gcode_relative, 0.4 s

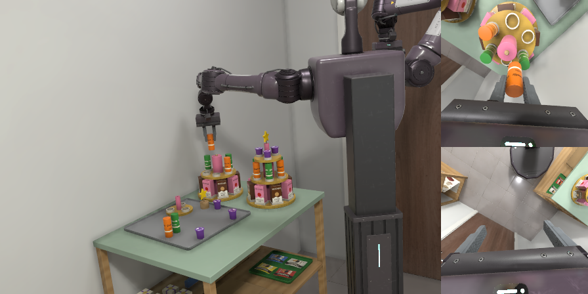R 375 -237 522, 0 0 -100, 0 100 0, 110. L 561 535 271, 21 -1 -98, 4 100 0, 29. Base. Camera -1534 467 730, 97 1 -23, -1 -99 -10

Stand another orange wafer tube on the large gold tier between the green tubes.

T1 G91 G1 X0.5 Y-0.3 Z-0.2
T2 G91 G1 X30.2 Y-25.9 Z-47.1 A0.0 B0.0 C0.0 S24.2
